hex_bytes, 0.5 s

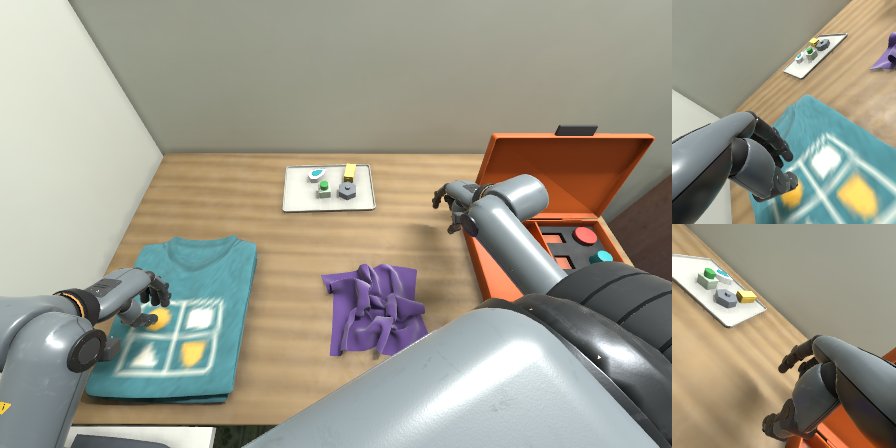R 267 574 439, -3 100 5, -17 -6 98, 39, tips 17 9 124, 27 84 125, 6 43 74, -13 40 66. L -328 528 190, 0 100 -2, -13 -2 -99, 14, tips 17 -31 124, 25 -62 125, 6 -62 125, -14 -63 121. Base. Camera 656, 0 81 58, 100 0 0

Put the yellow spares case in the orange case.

B5FCCE83081C82238E995800800800800800800800800800800800800800800800800800800DA1800800800800800800800800800800800800800800800
